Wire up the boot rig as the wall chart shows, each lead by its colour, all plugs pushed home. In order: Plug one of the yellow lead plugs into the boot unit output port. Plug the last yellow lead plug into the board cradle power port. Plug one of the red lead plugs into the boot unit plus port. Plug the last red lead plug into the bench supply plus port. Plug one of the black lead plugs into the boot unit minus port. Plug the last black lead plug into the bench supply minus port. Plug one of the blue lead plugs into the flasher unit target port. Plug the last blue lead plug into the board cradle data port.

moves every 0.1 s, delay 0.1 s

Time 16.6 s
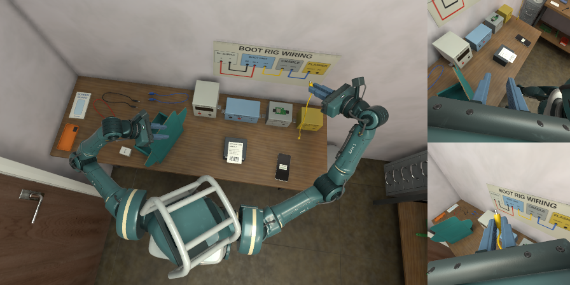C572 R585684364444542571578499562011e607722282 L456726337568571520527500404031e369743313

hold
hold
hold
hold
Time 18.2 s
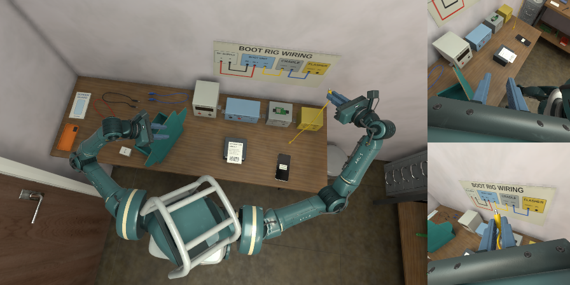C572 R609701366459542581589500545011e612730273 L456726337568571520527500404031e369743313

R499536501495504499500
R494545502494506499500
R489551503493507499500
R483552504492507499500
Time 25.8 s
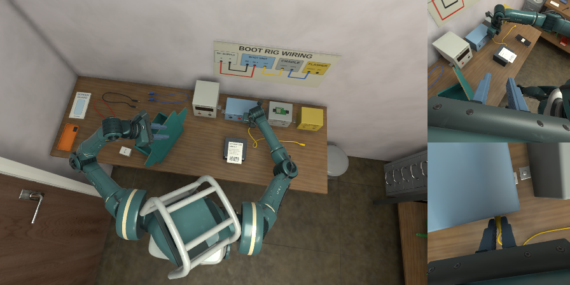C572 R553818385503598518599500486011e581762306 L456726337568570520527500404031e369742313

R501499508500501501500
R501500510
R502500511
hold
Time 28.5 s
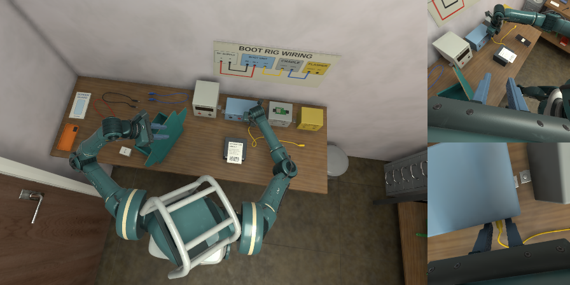C572 R553818387503598520599500485025e580762307 L456726337568571520527500404031e369742312

R498476488499505499500
R507471483501510498500
R521478480503516496500
R531489480504522495500
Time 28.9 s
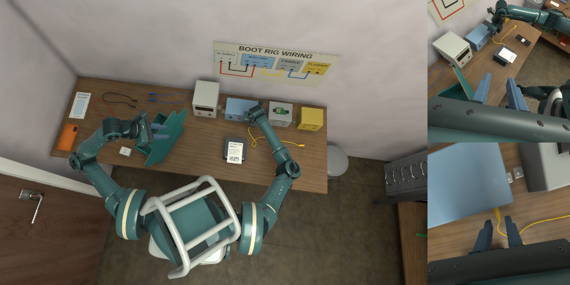C572 R554810383506598519597499478025e585760304 L456726337568570520527500404031e369742312

R535497482504525495500
R540502482504525494500
R544504481505525494500
R547506479505526494500
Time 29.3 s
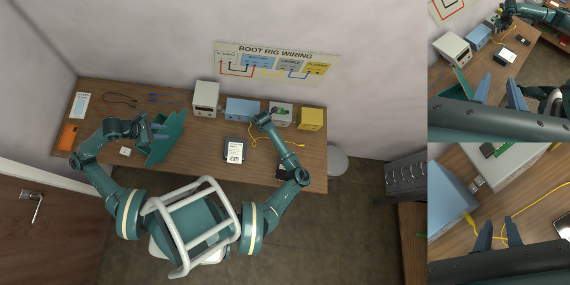C572 R569807375520596521583494445025e593759296 L456726337568570520527500404031e369742312

R548506478505526494500
R548506478504526494500
R547506479504526494500
R544507480505526493500
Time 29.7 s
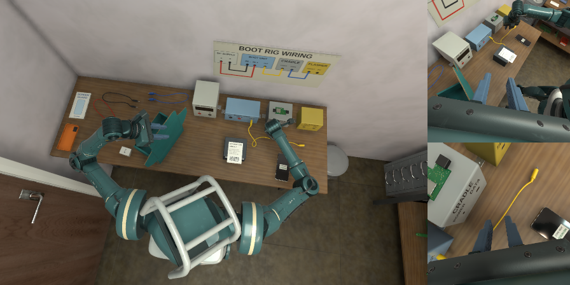C572 R590810366536592517555494417025e601759287 L456726337568570520527500404031e369742312

R539508482505525493500
R535511485504522495500
R531514488503518496500
R525516491503515496500
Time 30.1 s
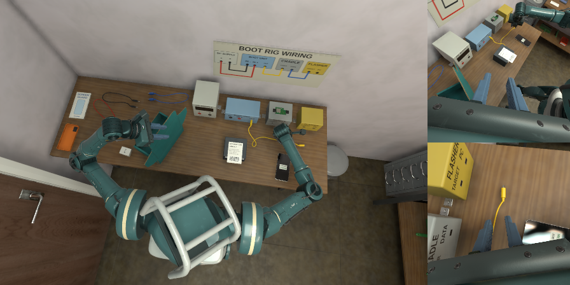C572 R608814358548587508521497402025e603760282 L456726337568570520527500404031e369742312

R519517495502512497500
R511513498501508498500
R504505499
hold
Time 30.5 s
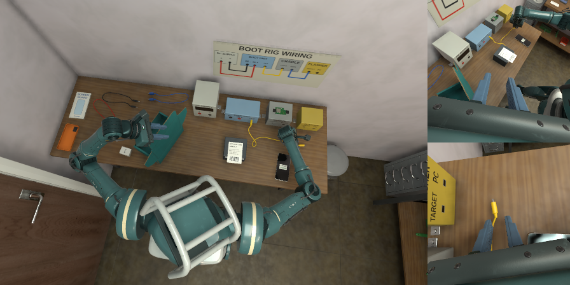C572 R616821356552585501502500400025e602762282 L456726337568571520527500404031e369742312

hold
R502500501
R509502504501500500500
R516503507
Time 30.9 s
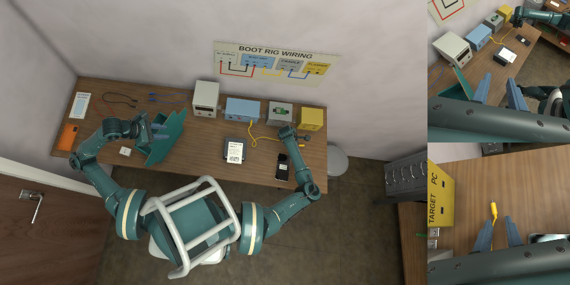C572 R617821356553585501502500400025e602762282 L456726337568570520527500404031e369742313

R516506506
R511508503500499499500
R507510500
R505510500
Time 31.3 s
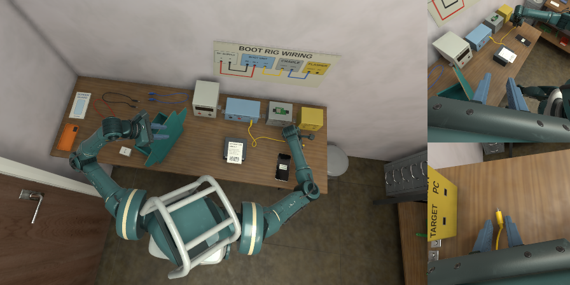C572 R623824358553585502503500400025e601763283 L456726337568570520527500404031e369742313

R503509500
R501508500
R500505500
R499502500500500500475
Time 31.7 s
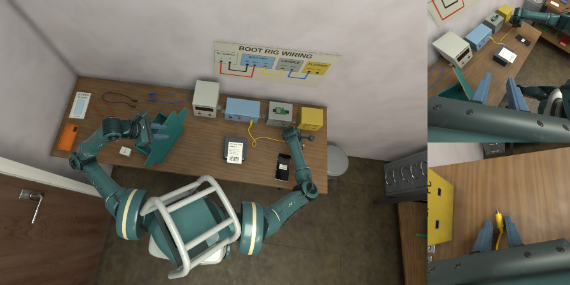C572 R624828358553585502503500400025e600764284 L456726337568570520527500404031e369742313

R499500500
hold
hold
R500497500
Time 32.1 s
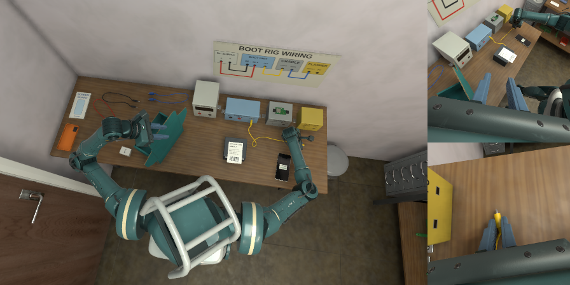C572 R624828358553585502503500400010e600764284 L456726337568570520527500404031e369742313

R500484500500496500500
R498471502500491500500
R488471504500484500500
R476479507500478500500
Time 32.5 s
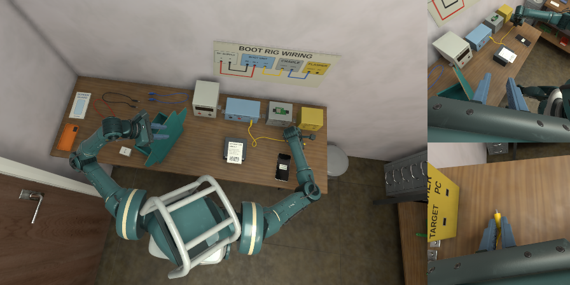C572 R624821358553584505509500400010e603762281 L456726337568570520527500404031e369742313

R471488508500474500500
R471494509500473501500
R469497509500473501500
R465498509499472500500
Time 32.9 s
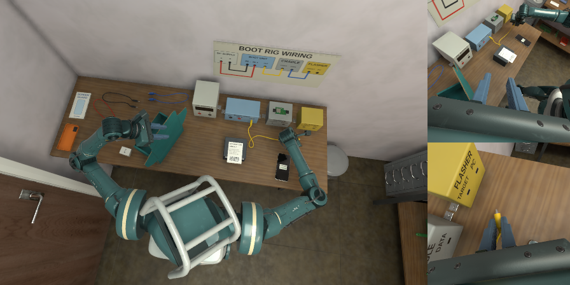C572 R612815361548584524544501410010e607758276 L456726337568570520527500404031e369742313

R462499509499472500500
R463499510500473500500
R467500510500473500500
R470502511500473500500
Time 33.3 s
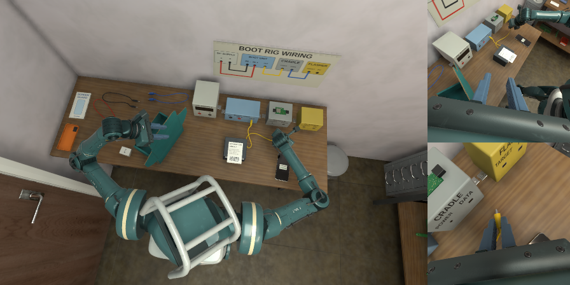C572 R596814365534584541577500436010e608758274 L456726337568570520527500404031e369742313

R472504513500474501500
R474506515500475501500
R482508518500479500500e496500509
R490509518500483500500
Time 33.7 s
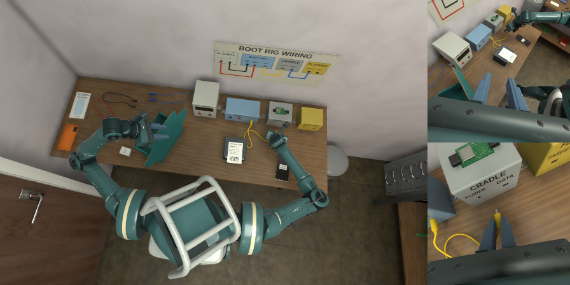C572 R584815370516584551596500471010e607758274 L456726337568570520527500404031e369742313

R496506511500490500500
R499502504
hold
hold
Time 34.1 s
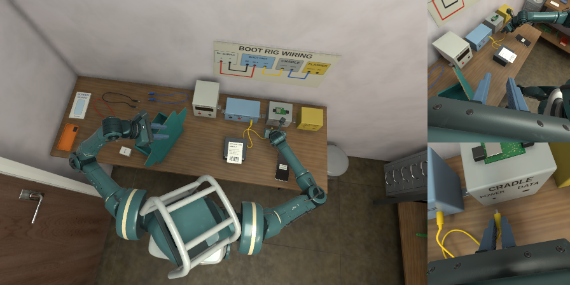C572 R581818375507584553599500487010e606759277 L456726337568570520527500404031e369742312

R501501505500500501500
R501502511499500501500
R501501512
R501500509
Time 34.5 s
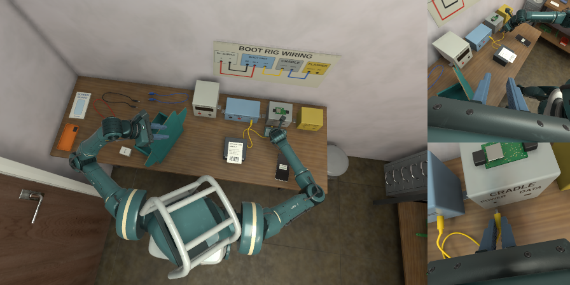C572 R581818379507585552599500487010e604759280 L456726337568571520527500404031e369742312

R501499506
R501499505
R501500506
R501500506
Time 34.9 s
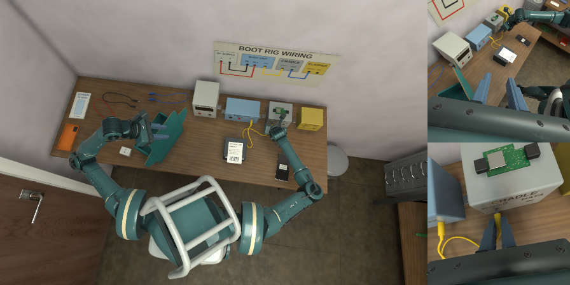C572 R582818381507585552599500486010e603760282 L456726337568570520527500404031e369742312

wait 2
R500500502
hold
R500500503
R501500505
R501500508500500500500
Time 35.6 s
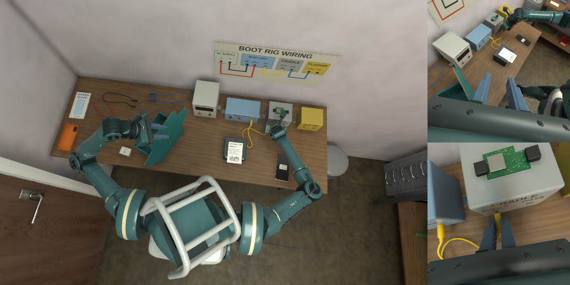C572 R582818382507585552599500486010e603760283 L456726336568570520527500404031e369742312

R501500510
R502500512
hold
hold
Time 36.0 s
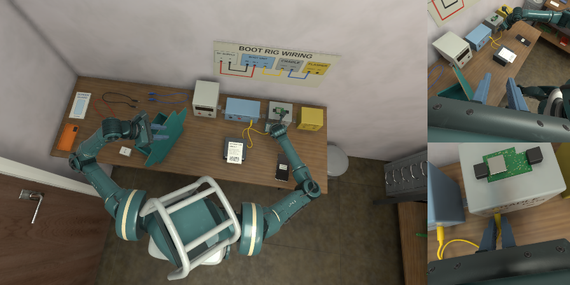C572 R582819383507586551599500487010e601760285 L456726336568570520527500404031e369742312

R500498504
R500498501
R499498498
R499498496
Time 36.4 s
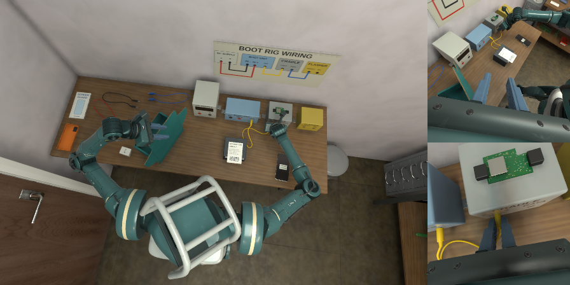C572 R582819383507586551599500487010e602760284 L456726337568571520527500404031e369742312

hold
hold
R500499499500500500500
hold
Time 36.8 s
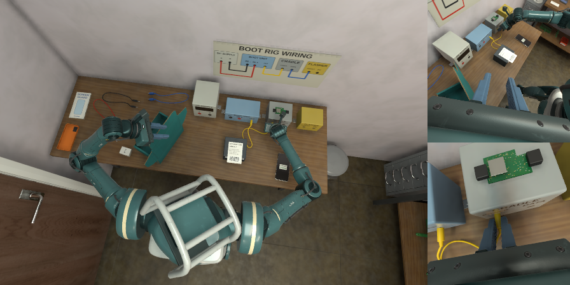C572 R582819383507585552599500486010e602760284 L456727337568571520527500404031e369742312

R500499499
hold
R500500500
hold
hold
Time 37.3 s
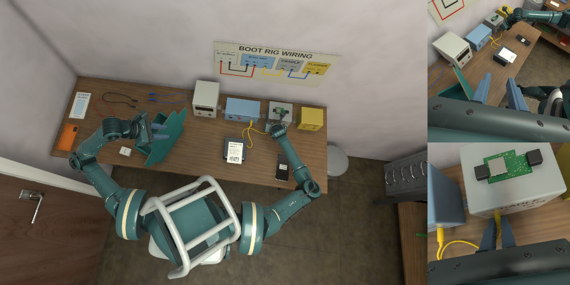C572 R582819383507585552599500487010e602760284 L456726337568570520527500404031e369742312

hold
R500500500500500500515 L498499501500499500494
L485495505499494500500
L470490511497489501500
L457487515496485501500
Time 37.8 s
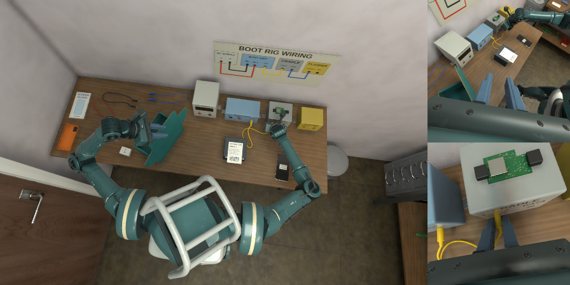C572 R582819383507585552599500487020e602760284 L454726338567571522531500405025e367742311

R500498498 L448487518495482502500
R499488488500498500500 L442490520494479502500
R499477478500497500500 L439493522494478502500
R503472475501496500500 L438498522495478502500
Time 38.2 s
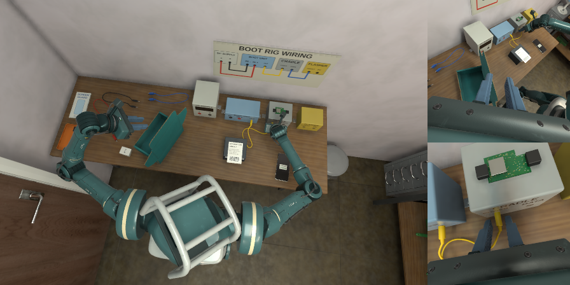C572 R582816381506585553599500488025e604759282 L432720346559574533555494417025e359738301

R508473476501495500500 L437505522494477503500
R513477480501495501500 L442518520494475503500
R516482485 L448532518493473503500
R510491492500498500500 L460545514494474503500
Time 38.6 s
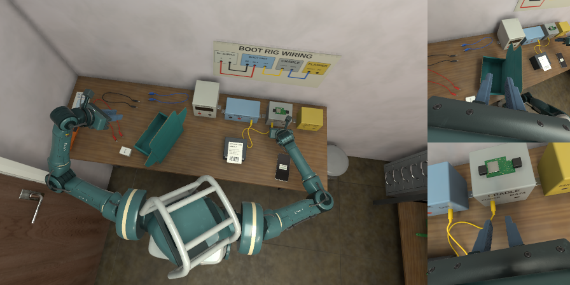C572 R585805371503584554600500494025e611752271 L405723355543579544580489441025e353736289

R504497498 L470556511494475503500
L478561508494477503500
L482562506495478502500
L484563505495478502500
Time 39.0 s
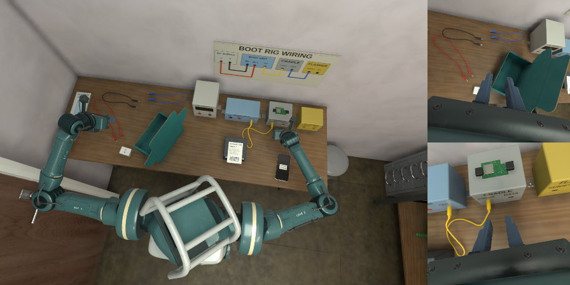C572 R588803369502584554600500496025e612750268 L391746360522585548596488476025e349731272

L484563504495478502500
L484563504495478502500
L484563504494478502500
L484562504494478502500
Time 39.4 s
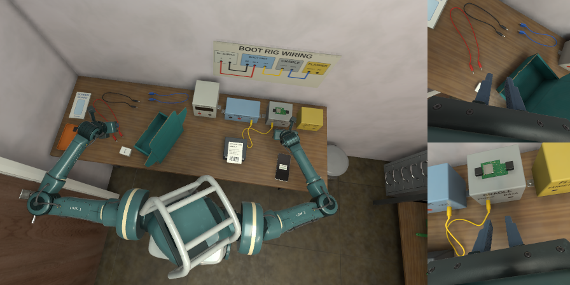C572 R588803369502584554600500496025e612750268 L384773362504589545599491509025e348729269

L485559503495479502500
L486555503495479502500
L488549503495480502500
L490543504496484501500
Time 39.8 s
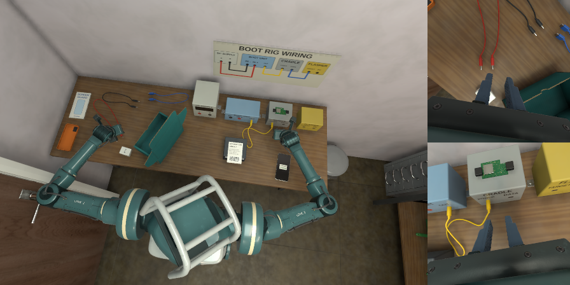C572 R588803369502584554600500496025e612750268 L377799363489592536591495541025e349738277

L491536505498489501500e506517513
L493529505498492501500
L494522504498493501500
L497513502
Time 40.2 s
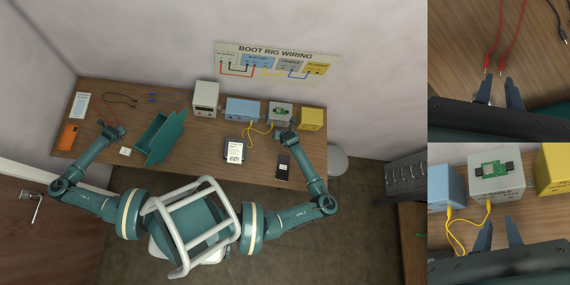C572 R588802369502584554600500496025e612750268 L373815365481594529582499557025e352747283

L499504501
hold
hold
L504501503
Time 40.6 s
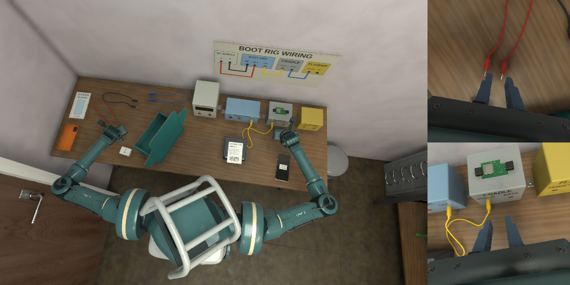C572 R588803369502584554600500496025e612750268 L373819366479594527580500560025e353749284

L507504506
L504510507
L498515506
L496517505
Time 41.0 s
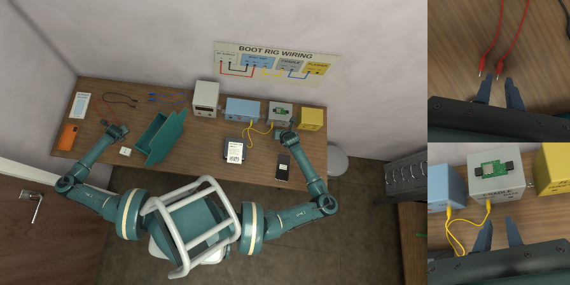C572 R588803369502584554600500496025e612750268 L374823368479594527580500560025e355753287

L496516504
L498513502
L500509500
L500504500
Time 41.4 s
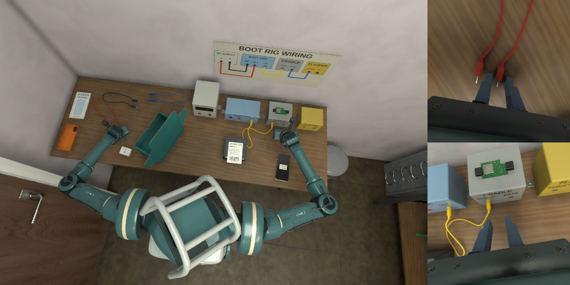C572 R588803369502584554600500496025e612750268 L373828369479594527580500560025e356755288

L500501500500500500475
hold
hold
hold
hold
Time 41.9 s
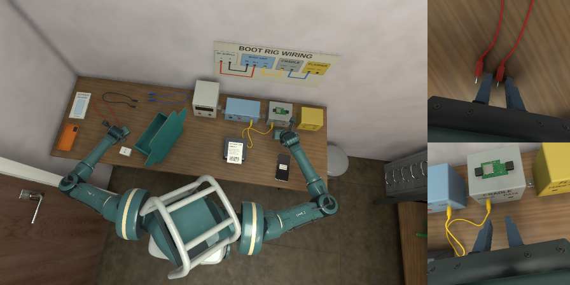C572 R588803369502584554600500496025e612750268 L373829369479594527580500560025e356755288

hold
hold
hold
L500498500
